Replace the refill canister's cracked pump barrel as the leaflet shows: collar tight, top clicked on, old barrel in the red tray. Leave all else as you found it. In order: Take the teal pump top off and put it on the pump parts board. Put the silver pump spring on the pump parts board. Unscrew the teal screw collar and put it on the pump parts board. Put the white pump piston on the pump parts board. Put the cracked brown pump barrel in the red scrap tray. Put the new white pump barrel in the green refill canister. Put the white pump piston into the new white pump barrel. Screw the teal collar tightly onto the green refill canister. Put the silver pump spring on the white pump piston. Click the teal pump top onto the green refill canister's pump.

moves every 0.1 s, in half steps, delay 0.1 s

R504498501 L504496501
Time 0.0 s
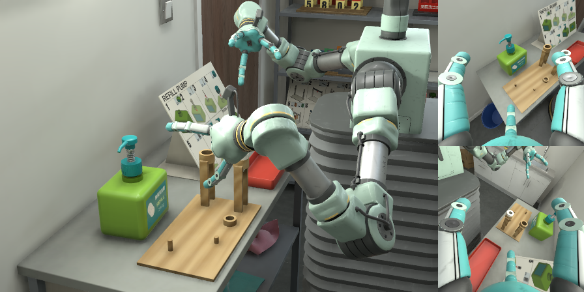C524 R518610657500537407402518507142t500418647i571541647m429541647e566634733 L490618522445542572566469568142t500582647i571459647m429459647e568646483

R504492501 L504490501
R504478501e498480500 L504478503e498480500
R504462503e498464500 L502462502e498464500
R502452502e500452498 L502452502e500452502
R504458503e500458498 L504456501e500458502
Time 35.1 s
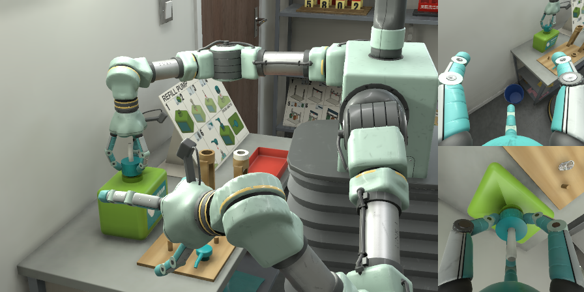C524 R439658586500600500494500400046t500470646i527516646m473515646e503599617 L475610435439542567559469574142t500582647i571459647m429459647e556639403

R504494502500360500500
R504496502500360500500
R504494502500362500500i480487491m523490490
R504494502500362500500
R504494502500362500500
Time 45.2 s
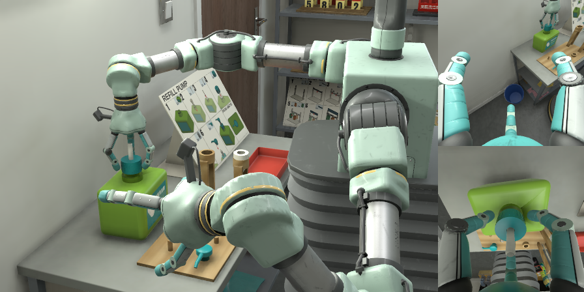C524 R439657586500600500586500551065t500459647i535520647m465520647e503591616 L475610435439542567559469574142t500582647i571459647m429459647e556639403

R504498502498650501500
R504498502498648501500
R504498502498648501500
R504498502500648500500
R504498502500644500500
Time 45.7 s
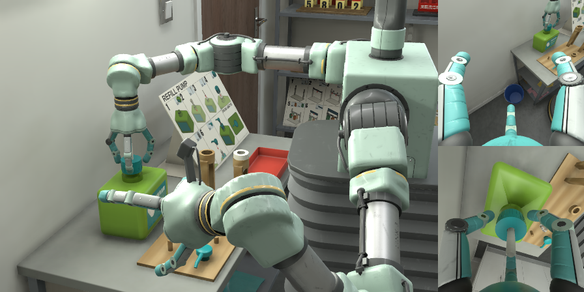C524 R439657586500600500584500446065t500459647i535520647m465520647e503594617 L475610435439542567559469574142t500582647i571459647m429459647e556639403

R503498500500622500500
R503498500500592500500e497518492 Le497498500
R504496502500554500500
R504496502
hold
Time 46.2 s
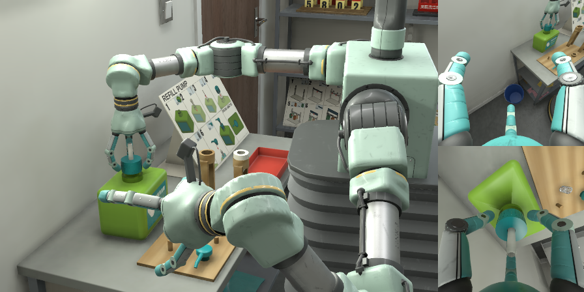C524 R439657586500600500518500402065t500459647i535520647m465520647e503597617 L475610435439542567559469574142t500582647i571459647m429459647e556639403

hold
hold
Rt500505500i495498500m505497500
hold
Rt500505500i495498500
Rt500505500i495497500m505497500
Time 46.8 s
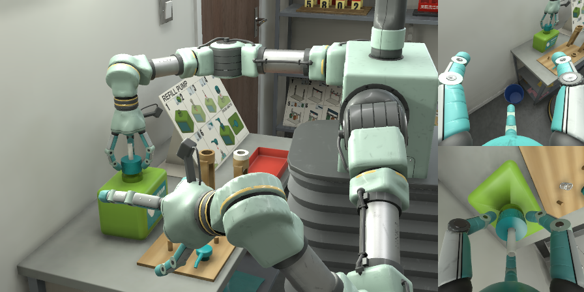C524 R439657586500600500515500401057t500463647i532519647m469518647e503597617 L475610435438542567559469574142t500582647i571459647m429459647e556639403

Rt500505500i495497500m505497500
Rt500505500i495497500
Rt500505500i498499500m501500500
Rt500502499i497498499m503498499
Rt500505498i492495497m508495497
Rt500509497i487492495m513492495
R503498500500486500500t500510497i486492495m515492495
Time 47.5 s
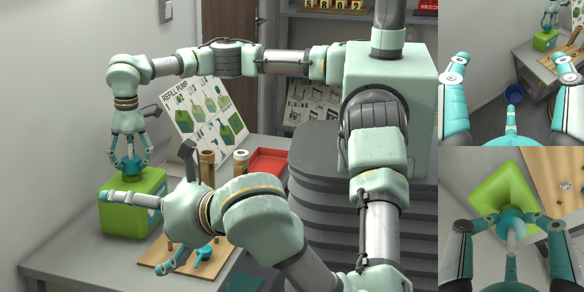C524 R439657586500600500515500401047t500469646i528516647m472516647e503597617 L475610435439542567559469574142t500582647i571459647m429459647e556639403

R504498502500460500500m514492495
R504496502500424500500
R504496502500390500500
R504496502500370500500m514493495
R504496502500360500500
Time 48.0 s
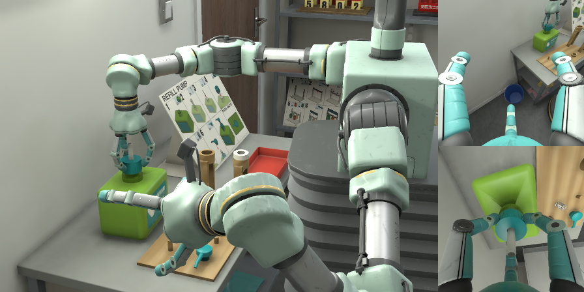C524 R439657586500600501558500418046t500469646i527516647m472515646e503596616 L475610435439542567559469574142t500582647i571459647m429459647e556639403

R504496502500356500500
R504496502500356500500
R504496502500356500500
R504496502500356500500
R504496502500356500500
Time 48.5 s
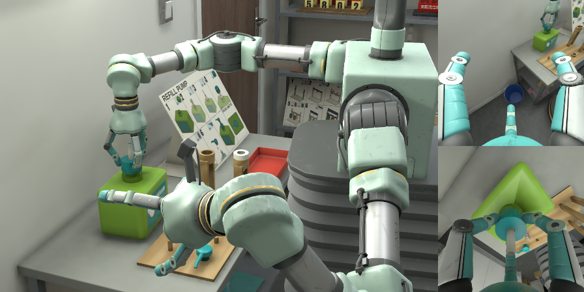C524 R439657586500600501600500510046t500469647i526516647m472515646e503592617 L475610435439542567559469574142t500582647i571459647m429459647e556639403

R504496502500356500500m515495495
R504496502500356500500
R504496502502356499500
R504496502502356499500
R504496502502356499500e496500488
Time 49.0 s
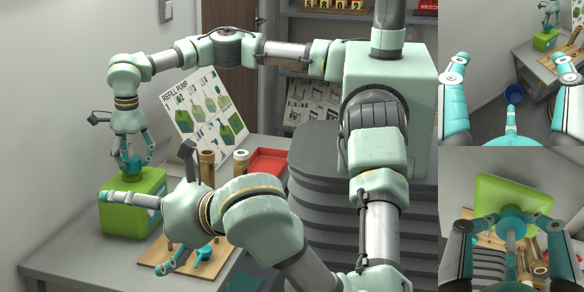C524 R439656585500600501540500592046t500469647i527515647m473515646e503589616 L475610435438542567559469574142t500582647i571459647m429459647e556639403

R502496503500356500500
R504496505499356498500
R504496505500364500500
R502496503500378500500
R502494503500406500500
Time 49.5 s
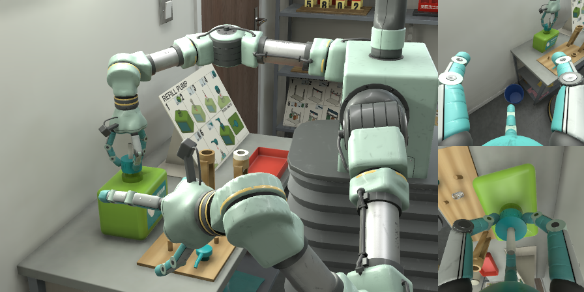C524 R439656586500600500441500581046t500469647i527515647m473516646e503588616 L475610435438542567559469574142t500582647i571459647m429459647e556639403

R504490502500440500500
R504488502500470500500
hold
Rm513493496
hold
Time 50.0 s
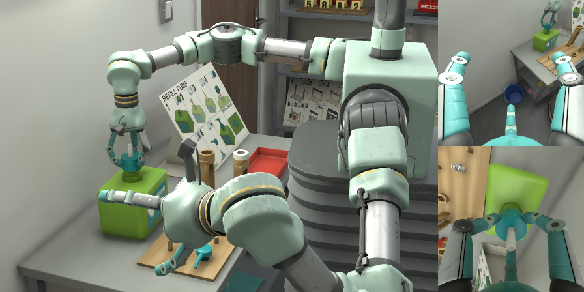C524 R439655586500600500416500555046t500469646i527515647m473516646e503586616 L475610435439542567559469574142t500582647i571459647m429459647e556639403

hold
R504470502
R504440502
R503408500
R506394501
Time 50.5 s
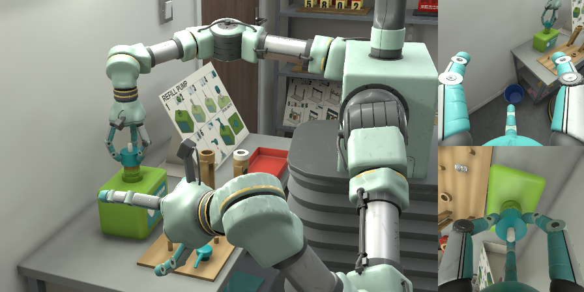C524 R439650586500600500416500555046t500469646i527515647m473516647e503584616 L475610435439542567559469574142t500582647i571459647m429459647e556639403

R512394499500502500500
R523410497501506502500
R545458493501512504500
R569510488500518507500
R586558485497524510500
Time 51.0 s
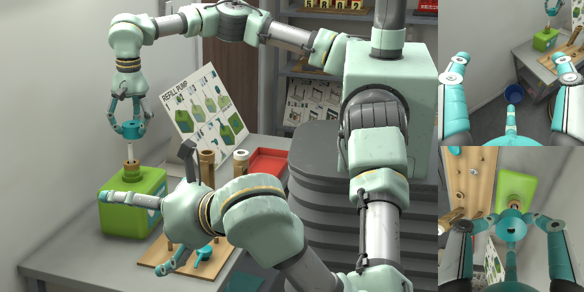C524 R443633585498600501419498558046t500469646i527515647m473516647e506571617 L475610435439542567559469574142t500582647i571459647m429459647e556639403

R592586483496526511500e522554581
R588602483496528508500
R579612482496530505500
R574616484497530500500i486494495
R571620484498530497500
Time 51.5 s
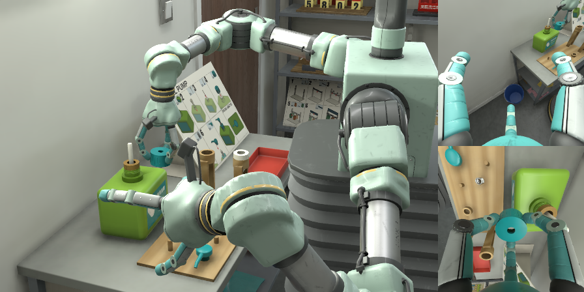C524 R461652581492600500432494573046t500469646i527515647m473516647e511581633 L475610435439542567559469574142t500582647i571459647m429459647e556639403

R570620487498530491500
R568620486499528488500
R557612489499526488500
R544602492498522491500
R528584497499514496500
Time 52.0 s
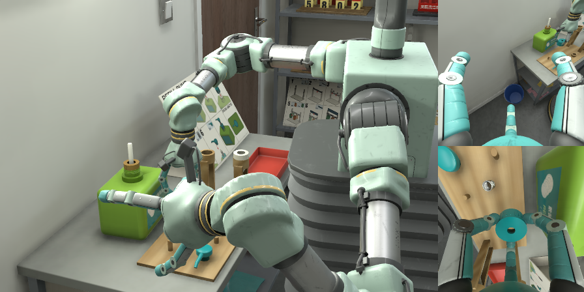C524 R474678578499600500449499586046t500470646i527516647m472516647e511598635 L475610435439542567559469574142t500582647i571459647m429459647e556639403

R514566499
R506538501500502500500
hold
hold
hold
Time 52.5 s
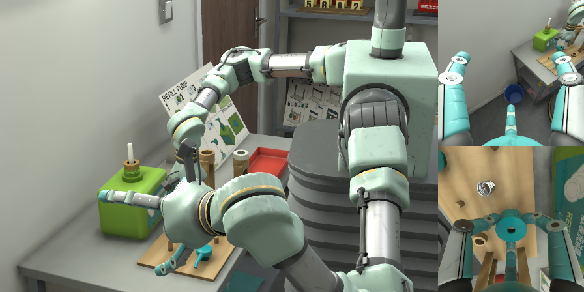C524 R477689577500600500453500588046t500470646i527516647m472516647e511607634 L475610435439542567559469574142t500582647i571459647m429459647e556639403

R503510500
R502522499
R502530499
R502526499
hold
R503506500
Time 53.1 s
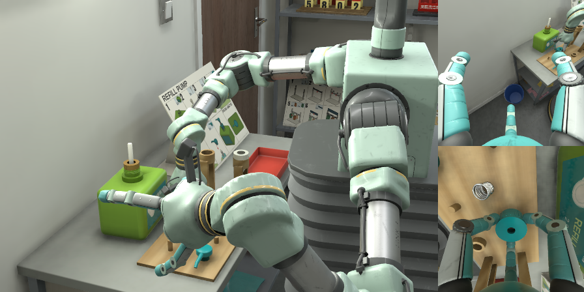C524 R477694577500600500453500588046t500470646i527516647m472516647e511610633 L475610435439542567559469574142t500582647i571459647m429459647e556639403

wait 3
Rt500507498i490495497m511495497
R501496502t500502499i497498499m504498499
Rt500499500i501500500m499500500
R501490502t500498500i502501500m498501500
R503470500t500497500i502502500m497502500
R503444500501502502500t500496500i503502500m497502500
